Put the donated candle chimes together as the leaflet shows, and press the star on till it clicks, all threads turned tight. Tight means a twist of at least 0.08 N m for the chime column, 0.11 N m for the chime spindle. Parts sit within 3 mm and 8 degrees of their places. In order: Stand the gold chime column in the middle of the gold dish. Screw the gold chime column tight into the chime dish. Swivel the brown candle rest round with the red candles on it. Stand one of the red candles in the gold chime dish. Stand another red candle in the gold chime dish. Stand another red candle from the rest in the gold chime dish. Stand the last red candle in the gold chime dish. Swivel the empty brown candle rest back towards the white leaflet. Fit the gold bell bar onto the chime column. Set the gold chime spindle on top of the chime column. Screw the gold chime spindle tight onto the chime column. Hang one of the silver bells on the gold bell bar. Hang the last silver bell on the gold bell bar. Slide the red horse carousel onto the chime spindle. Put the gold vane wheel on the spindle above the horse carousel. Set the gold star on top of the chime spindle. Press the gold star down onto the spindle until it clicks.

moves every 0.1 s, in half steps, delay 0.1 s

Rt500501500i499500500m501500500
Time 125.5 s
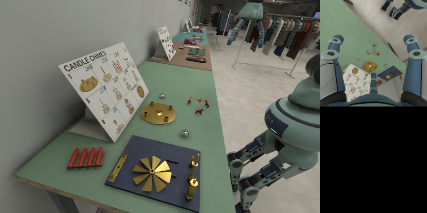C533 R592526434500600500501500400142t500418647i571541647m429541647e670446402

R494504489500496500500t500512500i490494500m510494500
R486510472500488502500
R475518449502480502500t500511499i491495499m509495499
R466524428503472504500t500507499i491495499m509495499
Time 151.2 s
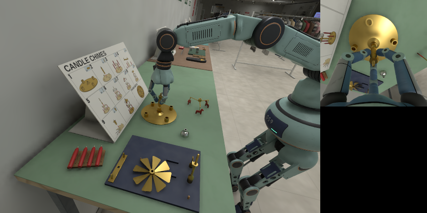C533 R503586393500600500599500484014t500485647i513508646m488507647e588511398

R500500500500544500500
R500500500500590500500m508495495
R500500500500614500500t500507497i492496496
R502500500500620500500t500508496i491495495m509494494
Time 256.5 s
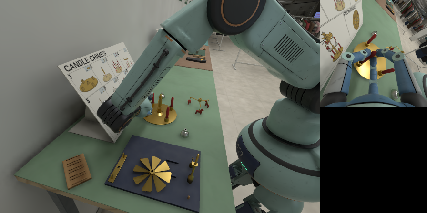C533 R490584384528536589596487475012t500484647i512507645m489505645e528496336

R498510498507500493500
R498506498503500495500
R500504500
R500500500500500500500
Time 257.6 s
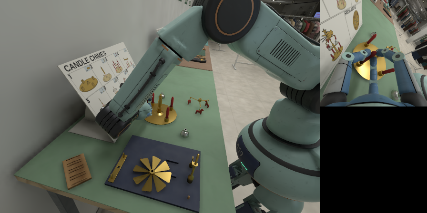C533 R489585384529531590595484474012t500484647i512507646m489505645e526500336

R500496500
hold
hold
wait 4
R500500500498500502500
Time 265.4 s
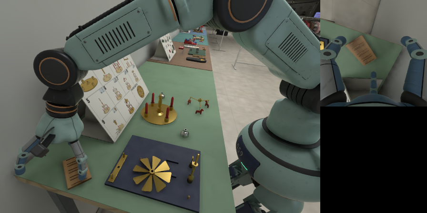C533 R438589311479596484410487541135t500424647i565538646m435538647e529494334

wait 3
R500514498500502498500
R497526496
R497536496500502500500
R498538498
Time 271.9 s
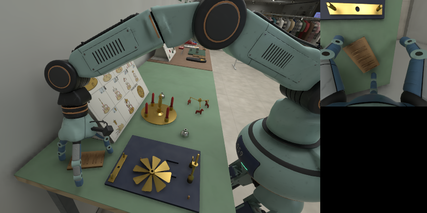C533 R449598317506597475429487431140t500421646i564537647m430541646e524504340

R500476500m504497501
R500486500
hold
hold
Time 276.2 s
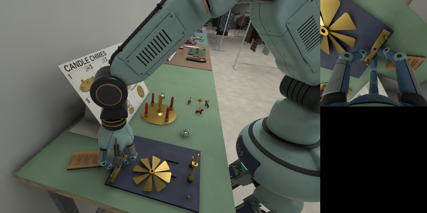C533 R473600321500600500403500524019t500483647i515509646m485509646e537482334

Ri496497500m504497500
Ri496497500m504497500
R500502500i496497500m504497500
Ri496497500m504497500
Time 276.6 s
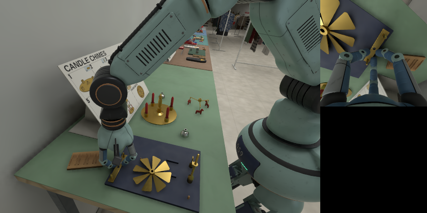C533 R473600321500600500403500524014t500481647i511507647m489507647e537482334

R502504500i495497500m505497500
Ri495497500m505497500
Ri495496499m505496499
Rt500503499i496497498m503497498
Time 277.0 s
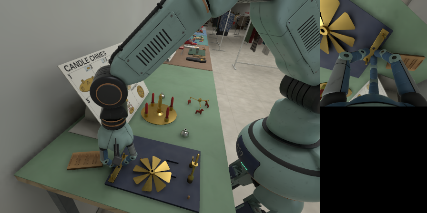C533 R473600321500600500403500524009t500481647i507505648m493505648e537482334

Rt500508497i491494494m508495494
R502504500t500509497i491494494m509494494
Rt500509497i490493494m510494494
R500502500t500507497i489493493m511493493
Rt500508496i488492492m512493492
Rt500509496m512492492
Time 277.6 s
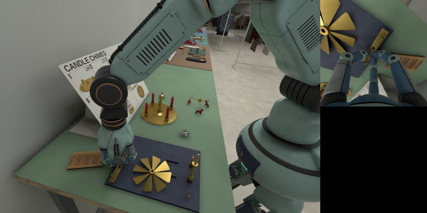C533 R473600321500600500403500524004t500484646i505504647m494504646e537482334

hold
R500494500
R500484500
R503470506
R506460513
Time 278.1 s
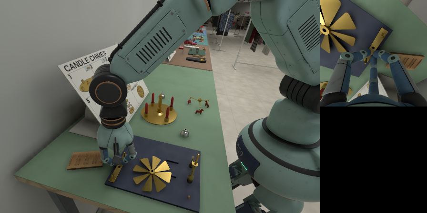C533 R473599321500600500403500524004t500484646i505504647m494504646e538481334

R511458537
R522464570
R531464595
R535464608
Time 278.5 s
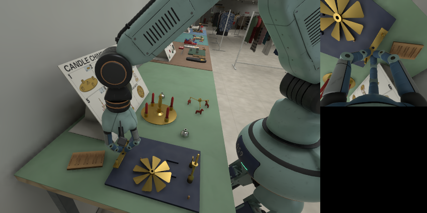C533 R476590332500600500403500524004t500484646i505504647m494504646e545472341

R538462614500498500500
R538462616
R538462614
R538464614502500498500
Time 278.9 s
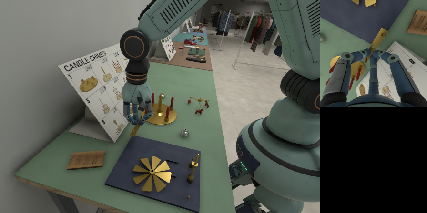C533 R485581356499600499403499523004t500484646i505504647m494504646e554464352

R538464614
R538462614
R538462614
R538462614
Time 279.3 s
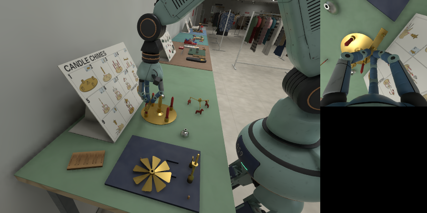C533 R492574377500600499403500523004t500484646i505504647m494504646e559461358

R533472602
R526488581
R517508552
R507526523
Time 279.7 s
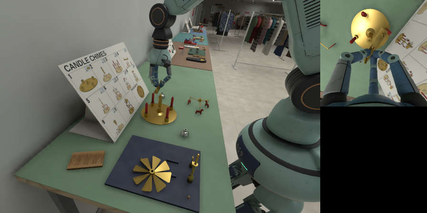C533 R500569399500600499403500523004t500484646i505503647m494504646e564460365

R501528504
hold
hold
hold
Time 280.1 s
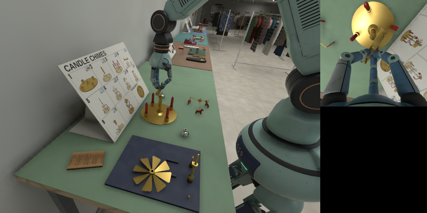C533 R500573401500600500403500523004t500484646i505503647m494504646e562461366

hold
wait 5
R502500498
R503502494498500500500
R503502492498500498500
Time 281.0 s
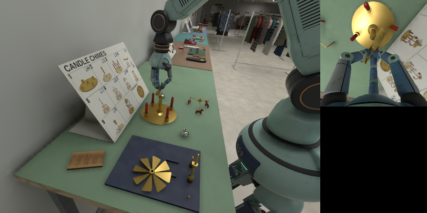C533 R501573401500600500403500523004t500484646i505503647m494504646e562461366

R503502490498500498500
R503502490496500499500
R505502489
R505502489496500499500
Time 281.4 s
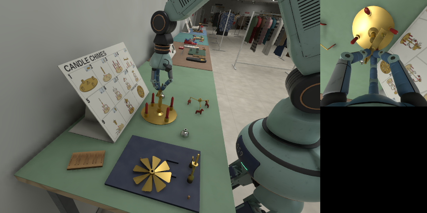C533 R501574399501600498403502523004t500484646i505504647m494504646e562461366

R505500489
R503502492496500499500
R501504496
R500506500
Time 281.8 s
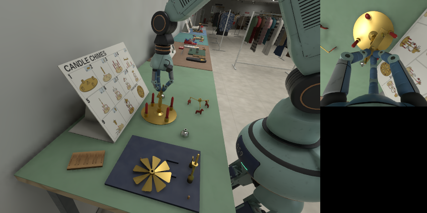C533 R502574397502600495403503523004t500484646i505503647m494504646e562461366

R500506500
R500506500
R500506500
R500508500
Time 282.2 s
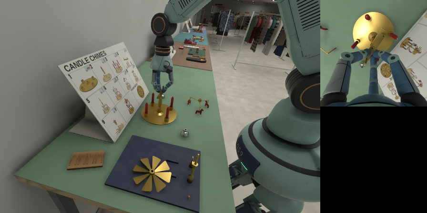C533 R502576397502600495403503523004t500484646i505504647m494504646e561462366

R500508500
R500510500
R500510500
R500510500
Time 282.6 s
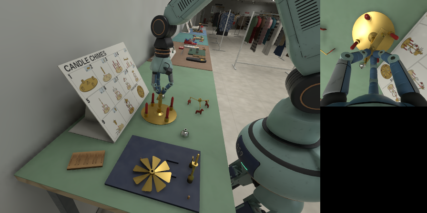C533 R502577397502600495403503523004t500484646i505504647m494504646e561462367

R500506500
hold
hold
hold
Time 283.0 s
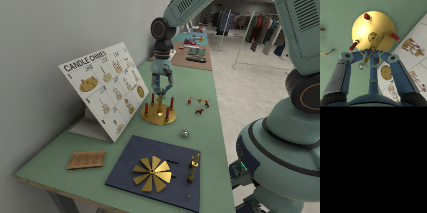C533 R502579397502600495403503523004t500484646i505504646m494504646e560463367

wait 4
Rt500509496
Rt500505497i496497495m505497495
Rt500497499i507504499m493504499
Rt500493500i515508500m486508500
R500498500t500492501m486508502
hold
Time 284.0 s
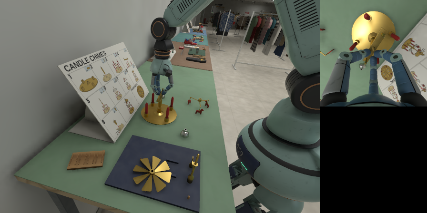C533 R502579397502600495403503523012t500482645i510506645m489506645e560463367

R500500500i505503501
hold
hold
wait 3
R500480500
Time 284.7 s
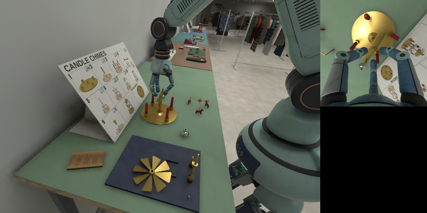C533 R502578397502600495403503523032t500476647i521512647m479512647e560463367

R501462496500498502500t500501500i499500500m501499500
R508462473502486502500t500504499i495497498m505497498
R516470443502474500500t500503500i497499500m502499500
R522478414500458500500t500503499i496497498m505497498
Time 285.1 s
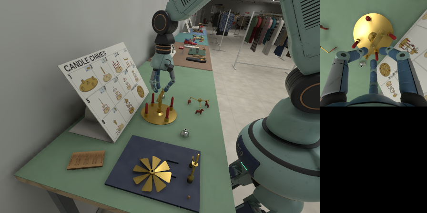C533 R503572393501600496401502516027t500478646i519511646m482510646e566458362

R528486395500446502500t500499500i501501500m499501500
R533492386500440502500t500500501i501500500m499501500
R534492382500436502500t500500501i501501501
R532492384500436502500
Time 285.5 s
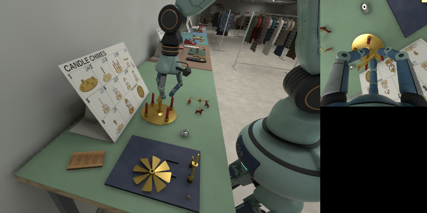C533 R509569373501600497402501482025t500478646i518510645m482510646e573454354

R532490382500432500500
R532490384500430500500
R532492382498428500500
R532492384498426500500
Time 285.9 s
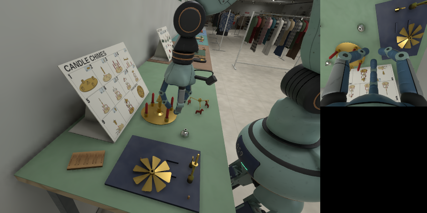C533 R517567345501600500427501431026t500479647i518511646m482511646e583449346

R532492382498426500500
R532492382500424502500
R531494389500428502500
R524502410498442500500
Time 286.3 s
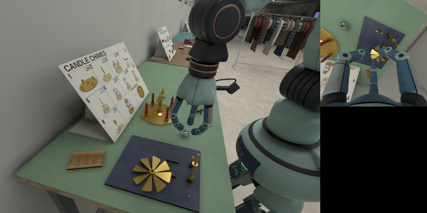C533 R523566323500600501469501405026t500479647i518511646m482511646e586448343

R517514433498458498500
R507526465498478498500
R502530488498492500500
R500520498
